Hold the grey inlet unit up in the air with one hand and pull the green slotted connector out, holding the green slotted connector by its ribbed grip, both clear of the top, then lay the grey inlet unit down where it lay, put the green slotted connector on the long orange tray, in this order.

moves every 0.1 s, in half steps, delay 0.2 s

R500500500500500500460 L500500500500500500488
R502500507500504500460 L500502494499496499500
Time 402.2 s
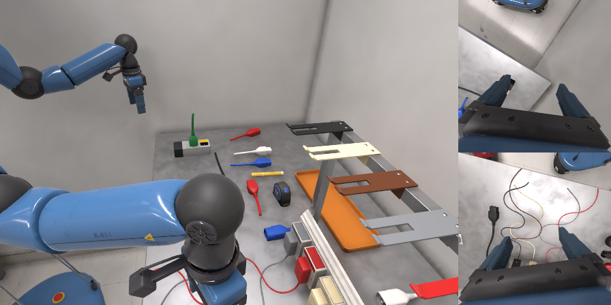C534 R495611302500600500445500584094e418569316 L410611493500600500446500584094e348570446

R504498520501512499460 L501508484496490496500
R507498534503522500500 L503514473490484493500
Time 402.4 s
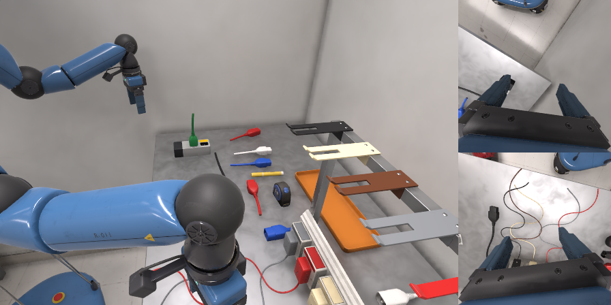C534 R495611302500600500446500584094e418569316 L410611493500600500445500584094e348570446

R509498546504530501500 L504518466487478491500
R512496552506532500470 L504520460487474491500
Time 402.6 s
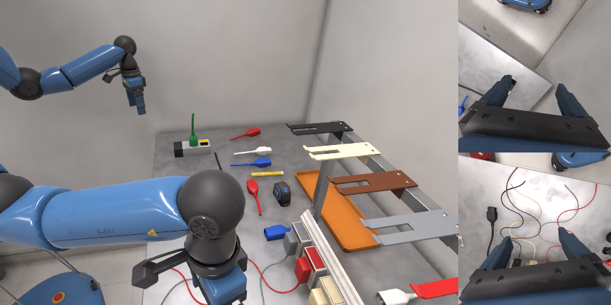C534 R495611305500600501451500587086e418569317 L410612491502600497441503581083e347570445

R512498555507534501500 L505520459484472491500
R511496556506536503500 L505518459483474489500
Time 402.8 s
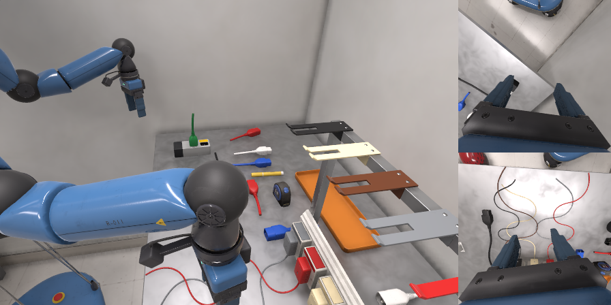C534 R497611310500600502462498593057e419569318 L411615487506600493434510575082e346572444

R510496555506534503500 L505516459483474489500
R508494553506534503500 L504514457484472491500
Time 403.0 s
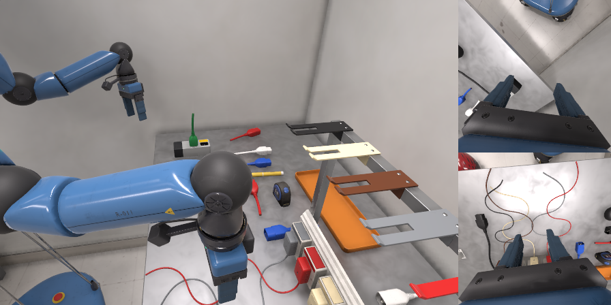C534 R498611316500600505475495597048e420568320 L411617482511599487427517566082e344573442

R507492552507534504500 L507512457484474491500
R507492552506534505500 L507510457483474489500
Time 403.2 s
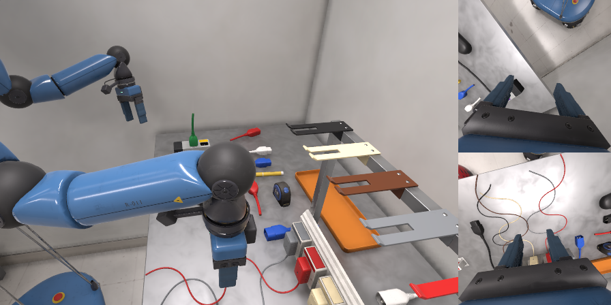C534 R499610322500600507488493599048e421567322 L412619477516597482422523557082e341575440

R507492552506534505500 L505508459481474491500
R505492554506534505500 L507506460481474491500
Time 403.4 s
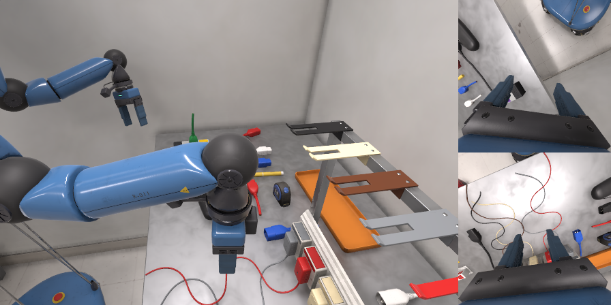C534 R500609328499600509502491600048e422567324 L413620473522595478417530547082e338576438

R504490552505534507500 L507506460483474489500
R505488551505534507500 L507504460483474489500
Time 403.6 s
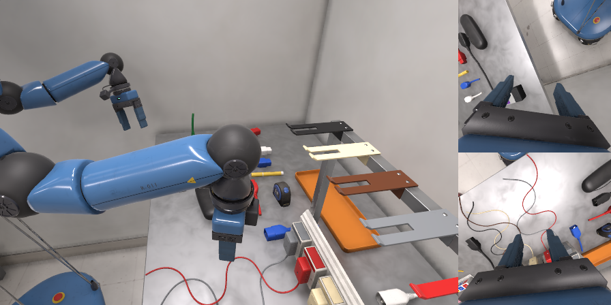C534 R501608334498599511515489598048e423566326 L414621468527593474414535536082e336578436

R505488551506534505500 L505502462481474491500
R502488548506534508500 L505500462481474491500
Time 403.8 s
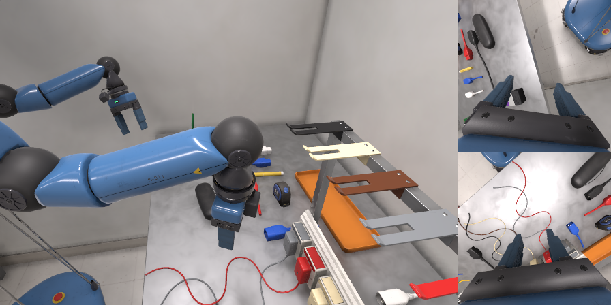C534 R501607340497599513528488595048e424565328 L414621464534590471412541525082e332579433

R501486550506534508500 L504500460481474491500
R504484549505534507500 L504500460480474492500
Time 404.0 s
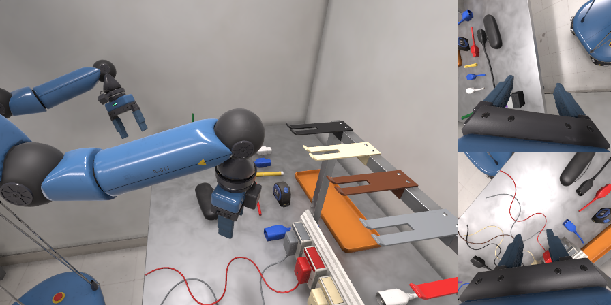C534 R502606346496599516541487590048e425564330 L415622459539586469412545513082e329581431

R502484551505534510500 L504498463480474492500
R502484548505534510500 L504496466481474491500
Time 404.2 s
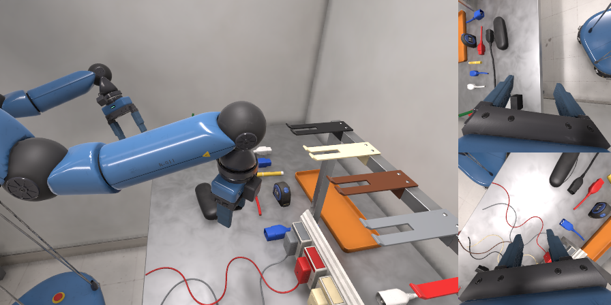C534 R502605351495598518553487584048e426563331 L416622455545583467412548500082e326582428

R502484548505534510500 L504494466481474491500
R501482547505534510500 L503496464480476492500
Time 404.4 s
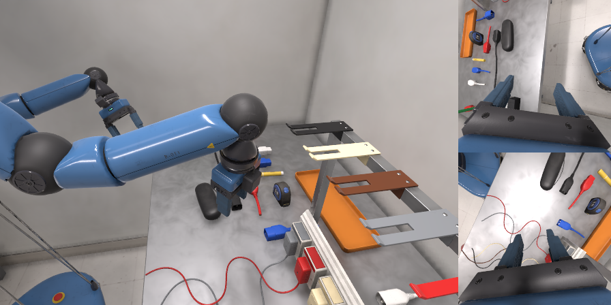C534 R502603357494598520564488576048e428562333 L416621451551579466415550488082e323583425

R501480547505534510500 L503496464480476492500
R502480545505532510500 L503494467480476492500
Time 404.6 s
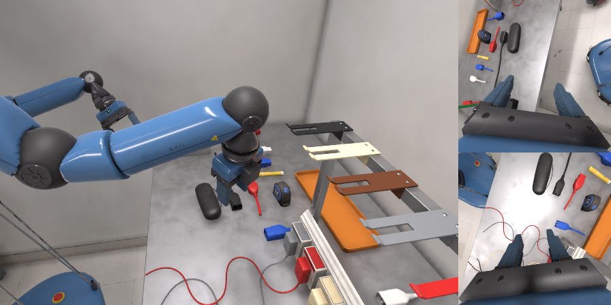C534 R502601362493597522574490567048e429560335 L417621447557574465418552475082e319583422

R502480545503532511500 L501492469478476491500
R502478545503534511500 L501492469478476491500
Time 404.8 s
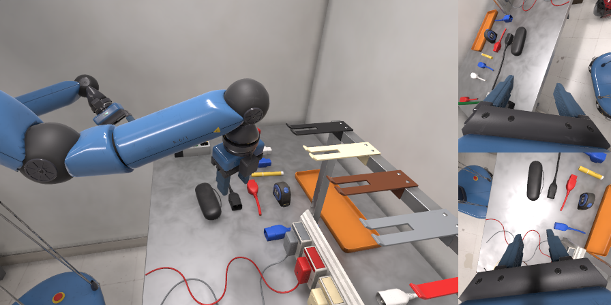C534 R503599367493597525582492556048e430559337 L417620443562570465422551464082e315584420

R502476542503534511500 L499492469478476491500
R502476542503532511500 L497492470478476491500
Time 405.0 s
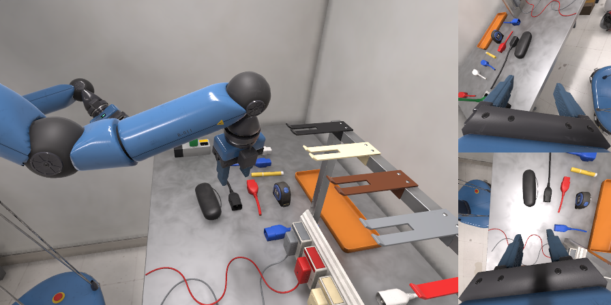C534 R503597373492596527589495545048e431558339 L417619440568565466428550453082e311584417

R502476542503532511500 L497490473478478491500
R503474541505532513500 L497490473477478493500
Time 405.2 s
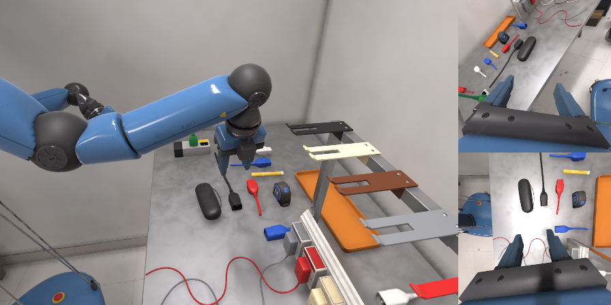C534 R503594377491595529594499533048e432556341 L417619436573560467434548442082e307584414

R502472540503532514500 L496490475477478493500
R503470538502532513500 L493490475477480493500
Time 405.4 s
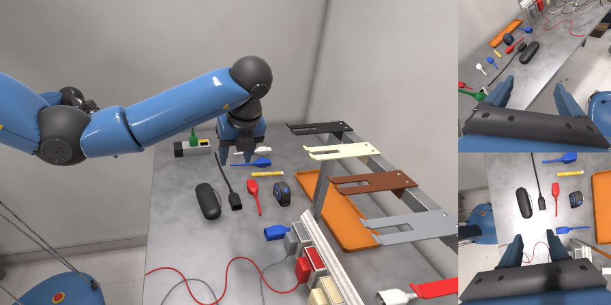C534 R503592382491594531598503521048e433554343 L417617433578555469441545432082e303584412

R503470538503532514500 L492490476476480494500
R503470538503532514500 L491488478474480493500
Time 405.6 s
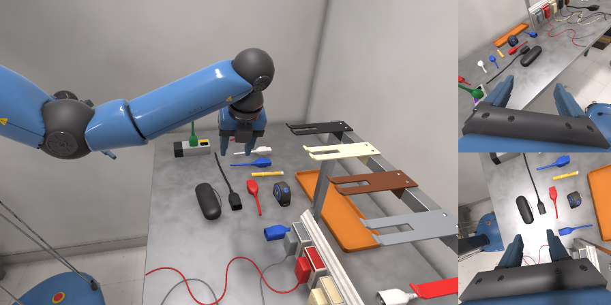C534 R504588386490594534599508509048e435552344 L416616431581550471448540424082e299583410

R503468535502532515500 L491488481474480493500
R504466534502532515500 L488488481473482494500
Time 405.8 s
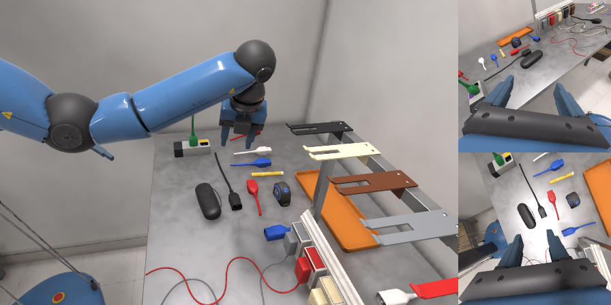C534 R504585391489593536599513496048e436550346 L416615428585546473455533417082e296583409

R503464532502532515500 L486488482473482494500
R503464532502530515500 L488490484474484495500
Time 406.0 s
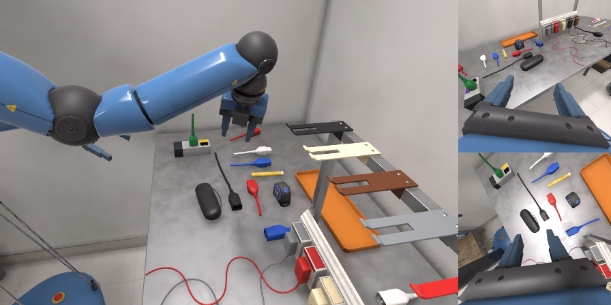C534 R504581395488592538597519484048e437548348 L414614426588541475463525411082e292582407

R504464531501530517500 L487488485474484495500
R505468527499526516500 L487490488476486497500
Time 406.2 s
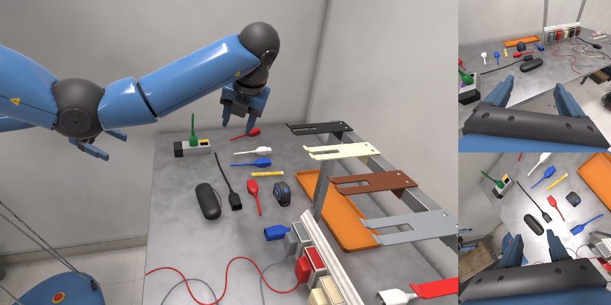C534 R505578398487591540593525473048e439546349 L413613424590537477469516406082e288581406

R504474520501520511500 L490492491480488498500
R501484511500512506500 L494496495489494498500
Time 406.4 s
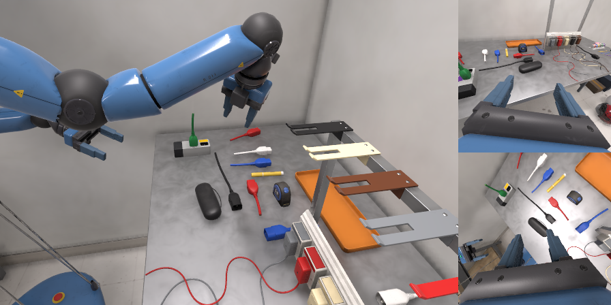C534 R505574402486590542587531463048e440543351 L412612422592533479475507403082e285580406

L497498497496498499500
hold
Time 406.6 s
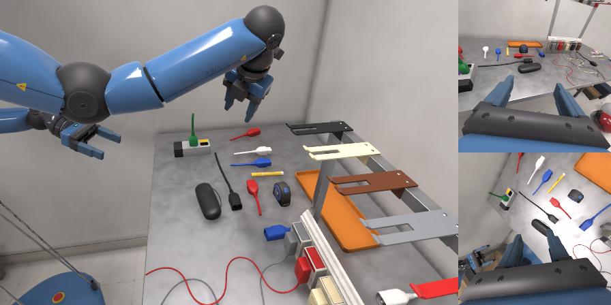C534 R506571403485589543583534457048e442540352 L411611422593531481479501402082e282579405

R500500500500500500500
hold
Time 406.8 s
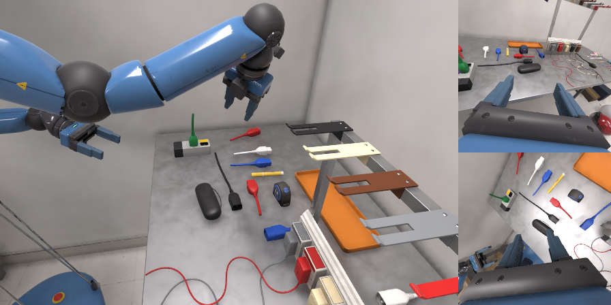C534 R506571404485589543583535456048e442540352 L410611422593531481480500402082e282579405

B501500501
B504498503
B508497507
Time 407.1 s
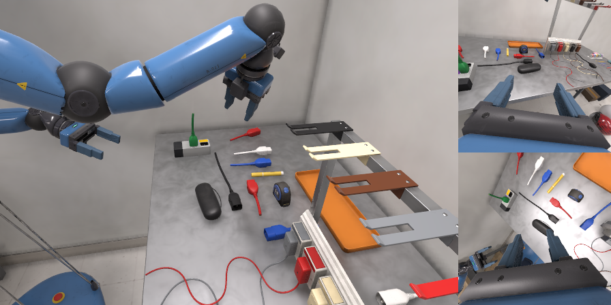C534 R506571404485589543583535456048e442540352 L410611421593531481480500402082e282579405

B512495511
B516494513
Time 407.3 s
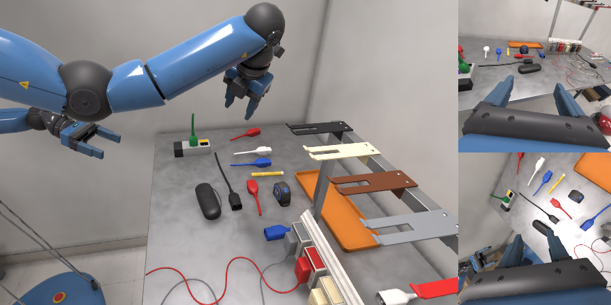C534 R506571405485589543583534457048e443540353 L411611422593531481480500402082e282579405

B520492516
R504502501 B523491519
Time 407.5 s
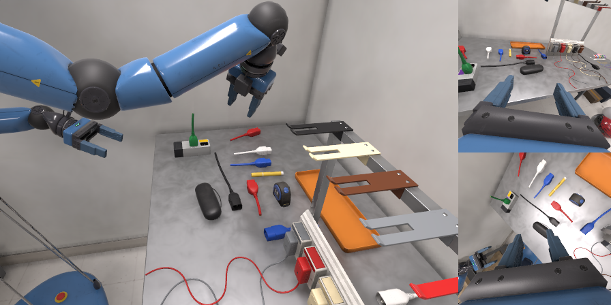C534 R508571409485589542584534458048e445540355 L413611424594531483482500402082e284579405

B525490522
B528489525
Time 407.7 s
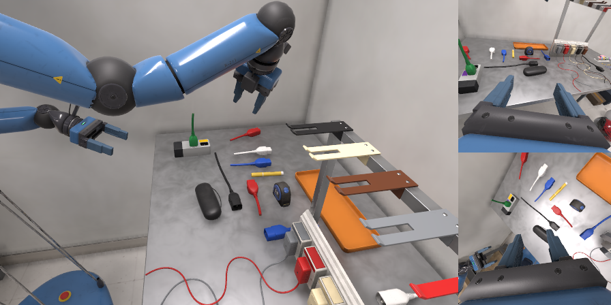C534 R512571415483589542585535460048e450540359 L416611428594531485485500401082e288579405

B531488527
B533487528
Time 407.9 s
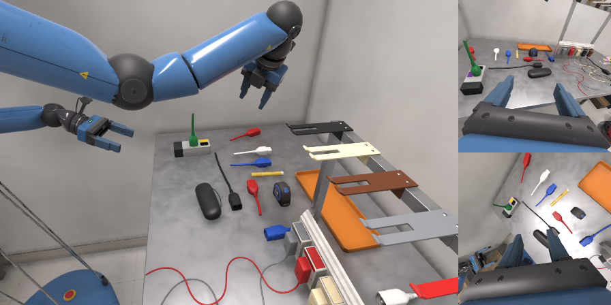C534 R517571423482589541586535463048e456540365 L420611433595531489488500401082e292579405

B534487529
B536487531
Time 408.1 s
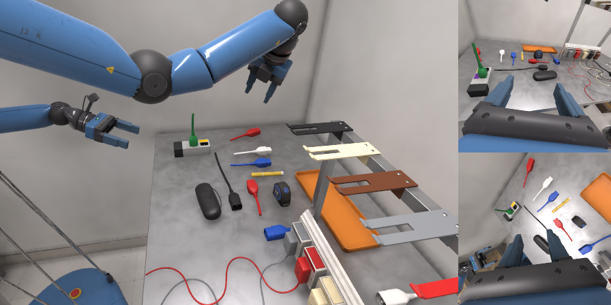C534 R521571433480589541588534467048e463540372 L424611438595531493493500400082e297579405

B536487531
B536486531
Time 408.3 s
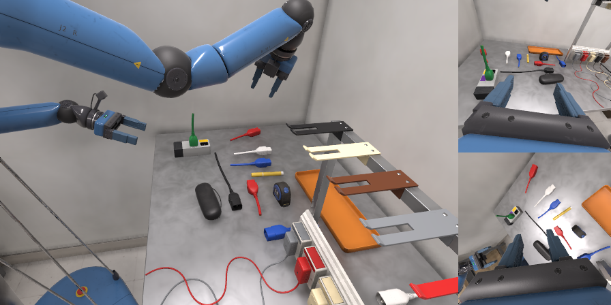C534 R526571444478589540589535471048e470540380 L429611445595531497497500400082e303579406

B537486531
B536486531
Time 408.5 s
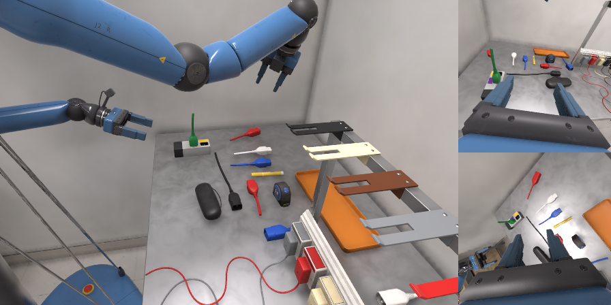C534 R530571456476589538591535476048e477540389 L433611452595531502502500400082e310579407

B535487530
B534487529
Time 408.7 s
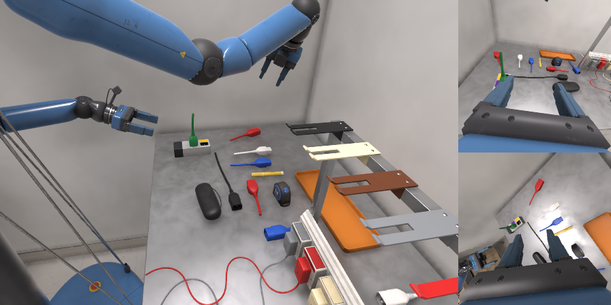C534 R533571467474589537592535480048e484540398 L437611459595531506507500400082e316579408

B531488527
B529489525
